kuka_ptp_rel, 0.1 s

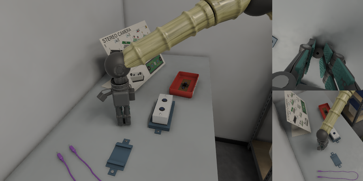R joints 115 9 43 68 -47 -66 9, 915 -21 22, 0 -1 -100, 50 -87 0, 21. Torso joints 488. Camera 609 433 498, 40 -74 -54, -89 -45 -5

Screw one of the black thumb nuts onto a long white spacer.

PTP_REL {A1 -0.05, A2 0.85, A3 1.40, A4 0.60, A5 -1.33, A6 -0.87, A7 -4.52}
GRIP(15.4)
